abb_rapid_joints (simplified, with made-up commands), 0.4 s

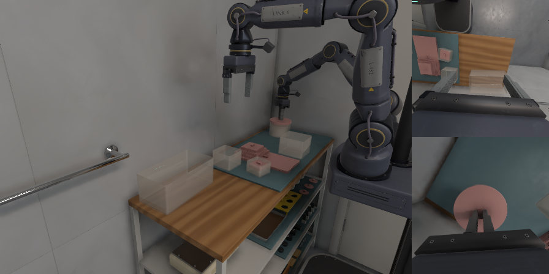R joints 8 48 -16 68 -9 59 -59, 570 -375 121, 0 0 -100, -70 71 0, 11. L joints 11 7 -2 80 -19 89 -14, 405 399 386, 0 0 -100, 0 100 0, 110. Torso joints 575. Base. Camera -11 1080 534, 59 -73 -34, -78 -63 0
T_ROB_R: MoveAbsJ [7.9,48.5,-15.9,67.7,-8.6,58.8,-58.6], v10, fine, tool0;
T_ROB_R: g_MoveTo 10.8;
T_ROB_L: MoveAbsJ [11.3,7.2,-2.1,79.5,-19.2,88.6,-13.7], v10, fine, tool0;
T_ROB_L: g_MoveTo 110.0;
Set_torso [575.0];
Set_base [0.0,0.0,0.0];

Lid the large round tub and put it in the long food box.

T_ROB_R: MoveAbsJ [2.2,45.5,-17.5,67.7,-8.1,63.2,-55.4], v150, fine, tool0;
T_ROB_R: g_MoveTo 0.0;
T_ROB_L: MoveAbsJ [11.3,6.9,-2.2,79.8,-19.2,88.6,-13.8], v10, fine, tool0;
Set_base [0.1,0.0,0.0];
